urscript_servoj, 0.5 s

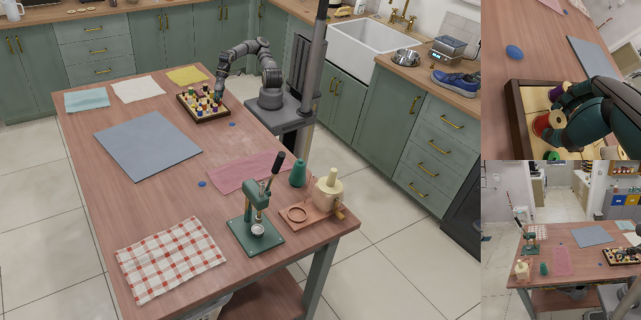R joints 113 79 112 139 -61 59 -9, 352 -48 64, 1 -2 -100, 79 61 0, 23, tips 13 22 105, 20 58 105, 5 58 105. Torso joints 522. Base. Camera 1108 1440 1084, -39 -65 -65, -87 49 4
servoj([1.9680, 1.3746, 1.9627, 2.4289, -1.0714, 1.0272, -0.1578])
rq_move(182)
set_thumb([0.013, 0.022, 0.105])
set_index([0.020, 0.058, 0.105])
set_middle([0.005, 0.058, 0.105])
set_torso([0.522])
set_base([0.000, 0.000, 0.0000])

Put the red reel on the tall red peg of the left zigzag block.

servoj([1.9633, 1.3692, 1.9911, 2.4135, -1.0475, 1.0469, -0.1572])
rq_move(99)
set_thumb([0.013, 0.006, 0.104])
set_index([0.020, 0.073, 0.105])
set_middle([0.005, 0.073, 0.105])
